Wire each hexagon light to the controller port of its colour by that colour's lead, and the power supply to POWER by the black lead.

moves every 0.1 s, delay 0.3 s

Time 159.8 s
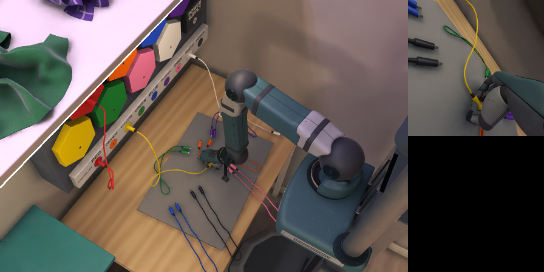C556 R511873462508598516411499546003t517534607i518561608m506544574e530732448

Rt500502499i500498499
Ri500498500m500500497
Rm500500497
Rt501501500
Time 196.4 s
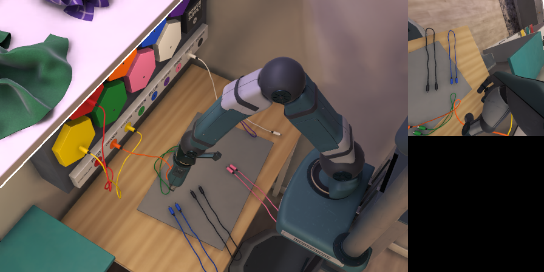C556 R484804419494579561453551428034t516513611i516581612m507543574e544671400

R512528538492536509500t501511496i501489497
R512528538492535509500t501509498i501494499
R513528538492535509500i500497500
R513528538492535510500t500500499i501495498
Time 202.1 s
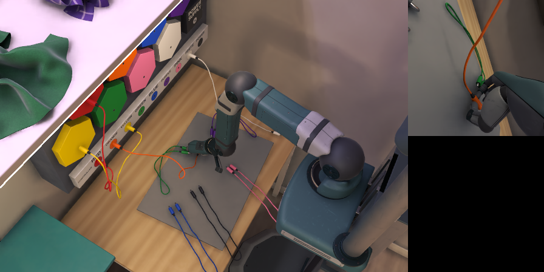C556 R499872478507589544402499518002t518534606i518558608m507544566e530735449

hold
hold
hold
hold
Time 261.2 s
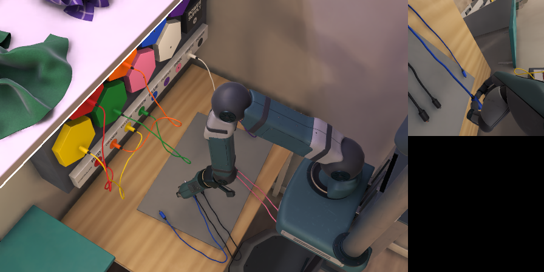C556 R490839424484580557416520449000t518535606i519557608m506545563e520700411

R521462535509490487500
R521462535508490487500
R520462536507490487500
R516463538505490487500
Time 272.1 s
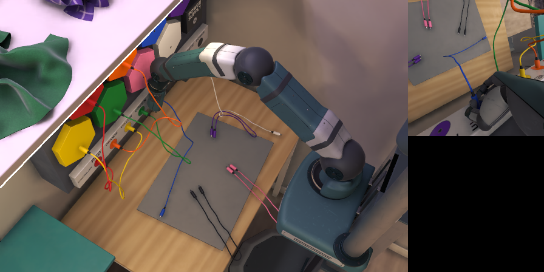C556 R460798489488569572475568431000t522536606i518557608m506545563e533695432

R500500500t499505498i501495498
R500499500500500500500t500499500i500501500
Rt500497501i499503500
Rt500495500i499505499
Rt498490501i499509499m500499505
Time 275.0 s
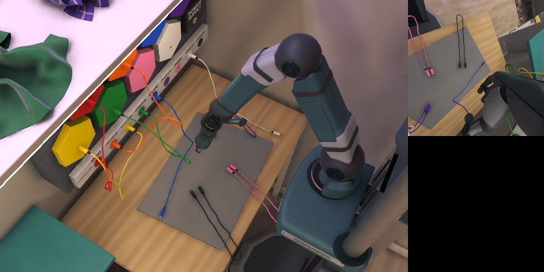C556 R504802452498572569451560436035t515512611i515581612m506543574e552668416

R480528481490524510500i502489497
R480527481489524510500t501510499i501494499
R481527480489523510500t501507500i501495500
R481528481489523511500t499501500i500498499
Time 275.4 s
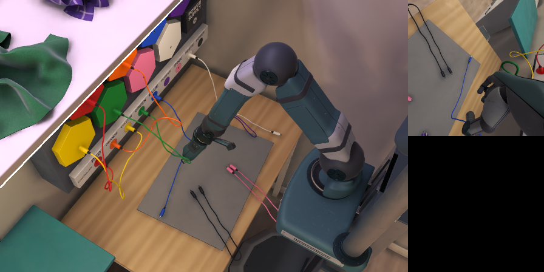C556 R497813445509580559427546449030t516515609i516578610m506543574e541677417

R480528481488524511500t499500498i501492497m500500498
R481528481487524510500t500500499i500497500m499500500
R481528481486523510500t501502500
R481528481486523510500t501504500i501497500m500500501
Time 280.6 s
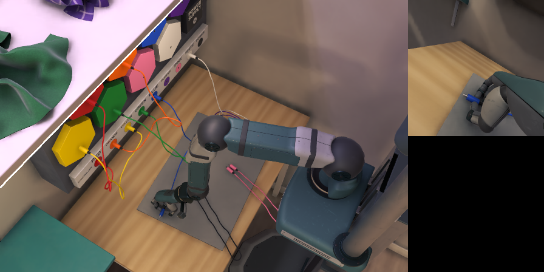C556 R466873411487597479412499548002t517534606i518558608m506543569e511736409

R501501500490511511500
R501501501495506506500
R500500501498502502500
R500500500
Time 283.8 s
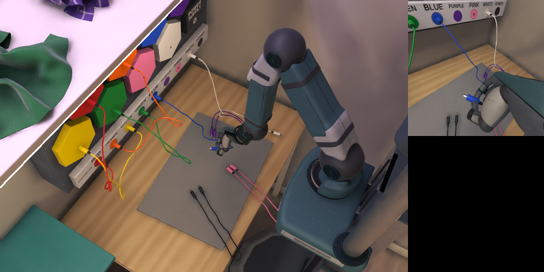C556 R515813445453582468501538593000t517535606i519556607m506545564e552674428

R500439514491516498500
R500439514492517499500
R500439514492517499500
R500439514493517499500
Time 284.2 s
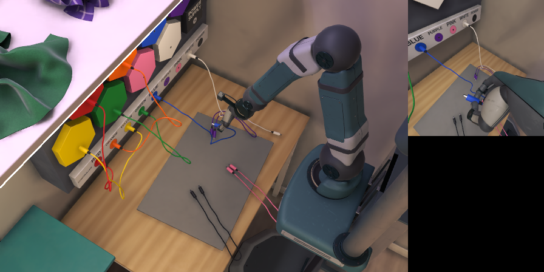C556 R516788452447579469525550583000t517535606i519556607m506545564e574658411

R498440515493516499500
R493442517494515499500
R486446521495513500500
R474457525497509501500t503519489m500501499
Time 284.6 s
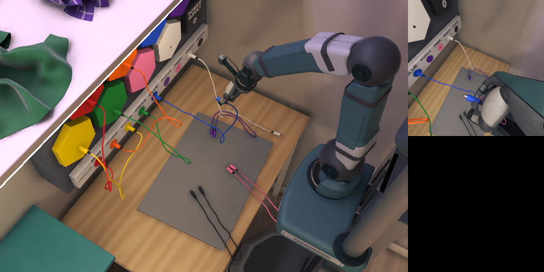C556 R517761458440576474545558568000t517535606i519556607m506545564e589654399

R464469528499505502500
R456481529501501503500
R453490528503499504500
R452495527504498504500
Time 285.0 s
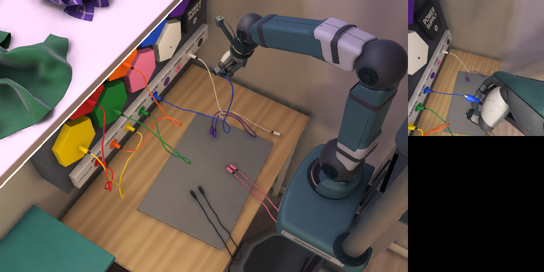C556 R513741465436575480556562554000t517535606i519556607m506545563e589654399

R452496527504497504500
R452497527504497505500
R454497527505498505500
R462498522505499505500
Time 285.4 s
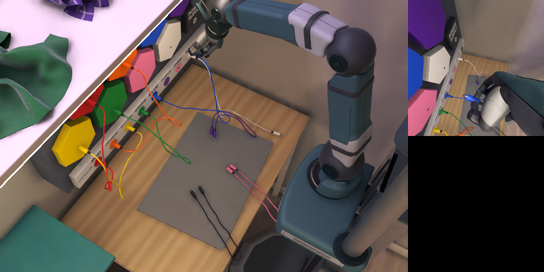C556 R494733477433573483555563555000t517536606i519557607m506546563e576658410

R471498516504499505500
R484498508
R495499502502500502500
hold
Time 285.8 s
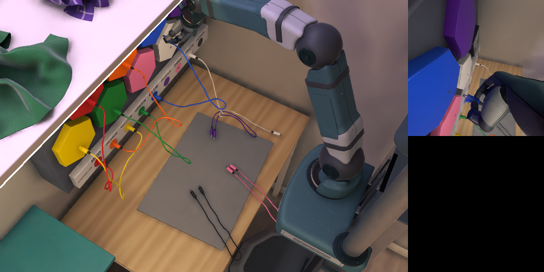C556 R473732490430569484549563560000t517536606i519557607m506546563e564664420

hold
hold
hold
hold
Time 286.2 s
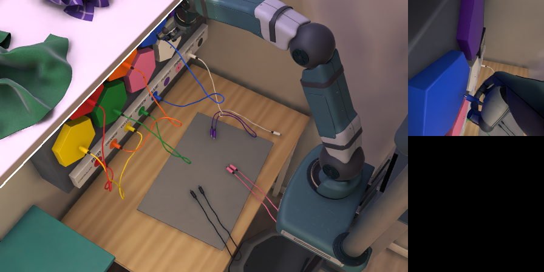C556 R469731492427567486546563562000t517536606i519557607m506546563e562666421

hold
R498500501499501500500
R495500502498502499500
R495500502
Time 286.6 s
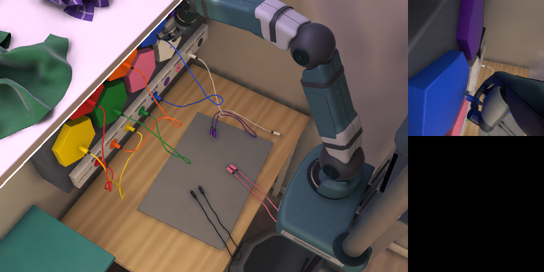C556 R469731492427567486546563562000t517536606i519557607m506546563e562666421

R497500502
R498499501
R497499501t504519488
R497501502
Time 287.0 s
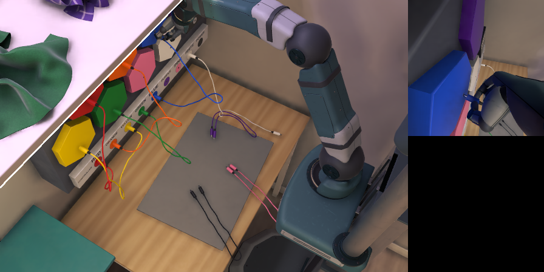C556 R467731493428568486548564560000t517536606i519557607m506546563e560667422

R498502502
R499501502
R498499502
R498498503
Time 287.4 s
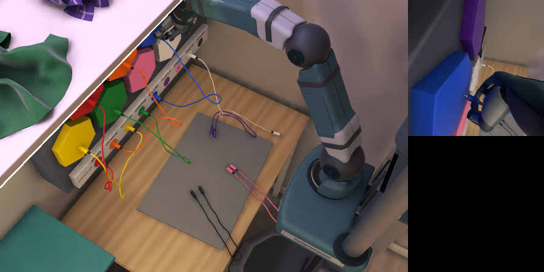C556 R467731493427567486548564560000t518536606i519557607m506546563e559667423

R499497504
R499496505
R499496505
R499497504
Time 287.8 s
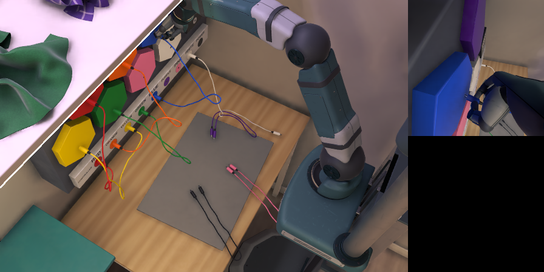C556 R467731493428567486548564560000t517536606i519557607m506546563e559667423

hold
hold
hold
hold
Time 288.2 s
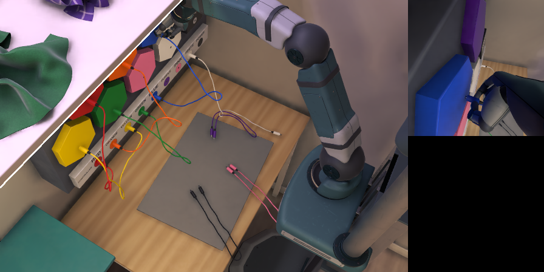C556 R467730494428568486548564560001t517536606i519557608m506546563e559668423

hold
hold
hold
hold
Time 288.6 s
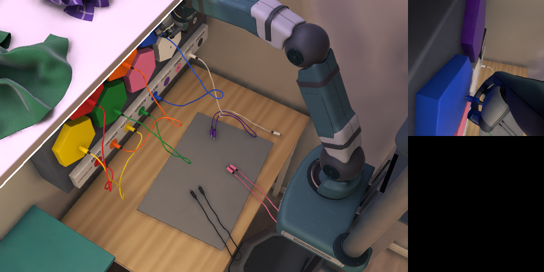C556 R467730494428568486548564560001t517536606i519557608m506546563e559668424

R498498504501499501500
R497497505502499501500
R496498506
R495499505
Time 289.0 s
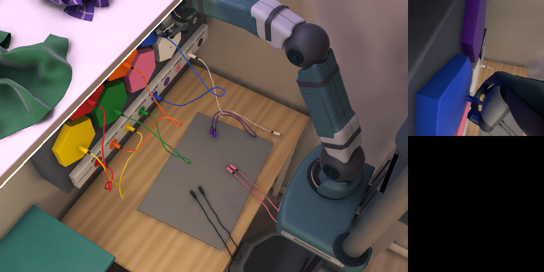C556 R467730494428568486548564561001t517536606i519557608m506546563e559668424

R496499504
hold
hold
hold
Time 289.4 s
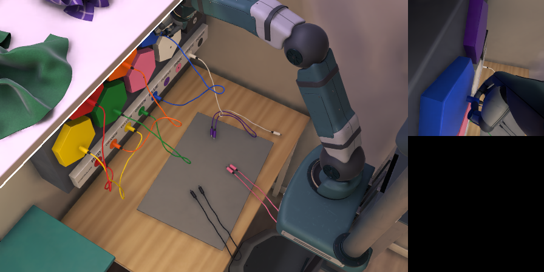C556 R466730495428567486547563562001t517536606i519557608m506546563e559668424

hold
hold
hold
hold
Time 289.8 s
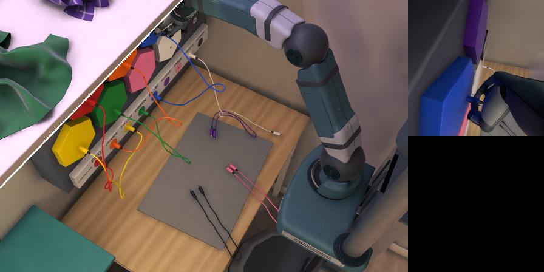C556 R466730495427567486547563562001t517536606i519557608m506546563e559668424

hold
R498499502
R500500500t505515491i503486491
Rt502505498i501495498
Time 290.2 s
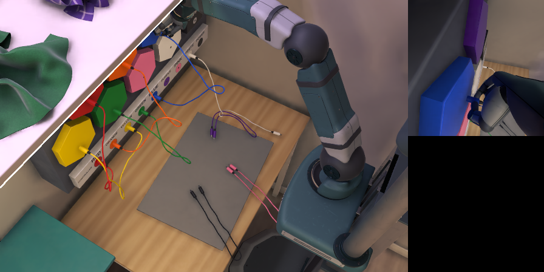C556 R466730495427567486547563562001t517536606i519557608m506546563e559668424

Rt500499500i500501500
Rt499497500i500503500
R499500500t499495500i499505500
Rt500491501i499510500m500499505
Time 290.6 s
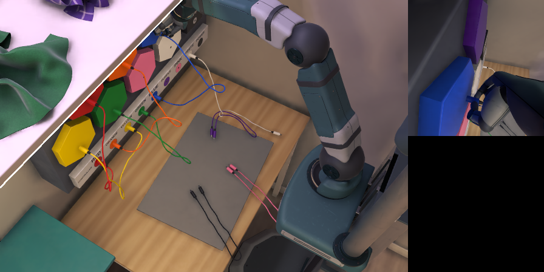C556 R466730495427567486547563562001t517535606i518557608m506546563e559668424

Rt500493500i499508500m500498507
Rt501497500i500504500m500498507
Rm500499507
hold
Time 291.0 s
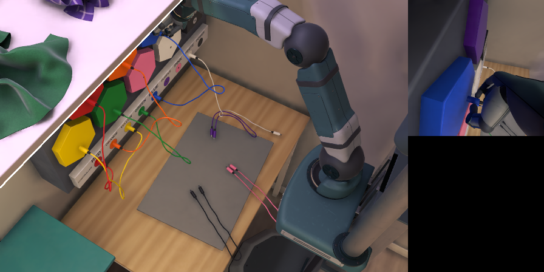C556 R466729495427567486547563562009t516530607i518563608m506545563e559668424

R501499500t500499500i499501500
R503497500m500500502
R505496500t499495500i499505500
R511494498
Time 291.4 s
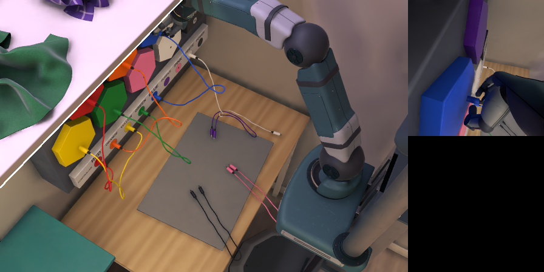C556 R466729495427567486547563562013t517527607i518567608m506543573e559668424

R517494495500500499500t499495499i499505499
R522495491498501497500t498490504i498511504
R527498486495503495500t499491504
R537500479493503494500t499493504i499507503
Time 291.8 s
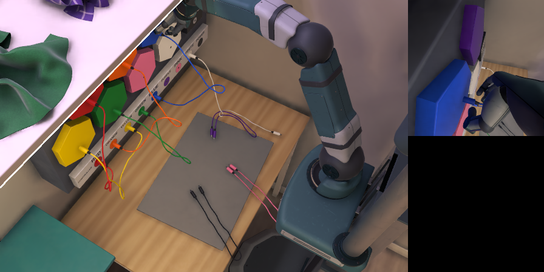C556 R469727494427568486547563562020t516522607i517571608m506543574e561666422

R548500472493503493500
R556499468494503493500
R558500466494503494500
R557507468495502494500
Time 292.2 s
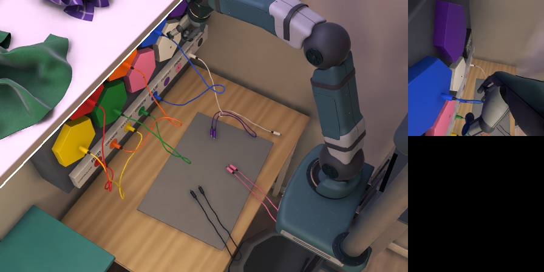C556 R480727489431571485553564557034t515513610i515581612m506543574e568662417

R554517471496500495500
R546530477498497496500
R538543484499495497500
R528552492501493498500
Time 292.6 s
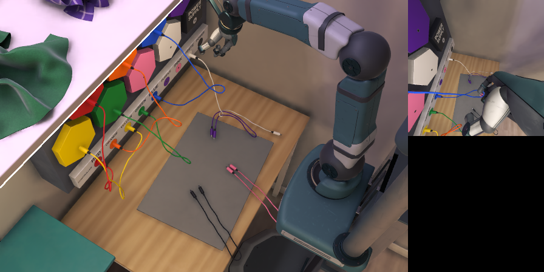C556 R508729473437575481561563549035t515512611i515581612m506543574e584655404

R520556497502491499500
R517558499503490499500
R517558499504490500500t500498504i500504507
R517558499505491500500t500494511i500506513
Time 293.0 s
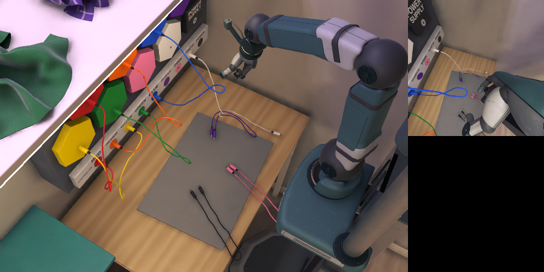C556 R522748466441577477558560554035t515512611i515581612m506543574e590654398

R517557499505491500500t500493512
R517557499506491500500t500494508i500504506
R517558499507491501500t503497504
R517558499508491501500t501499502
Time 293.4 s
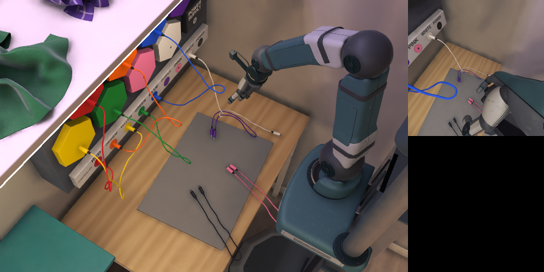C556 R529774465445579473550557566042t515508618i515588622m506543574e585655405

R517558500508491501500t500499501
R517557500509492501500
R517557500511492501500
R517558499513492502500
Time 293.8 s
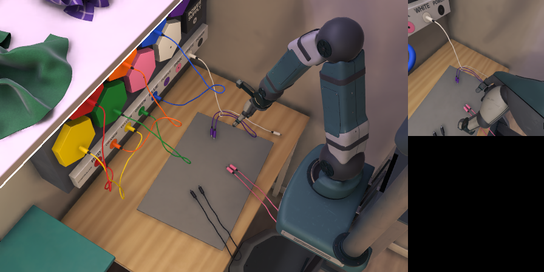C556 R536799464449582474539549577047t517504625i515590625m506543574e575661421

R517559499516492502500
R517559500520493503500
R516558500523494504500
R514557499524495504500
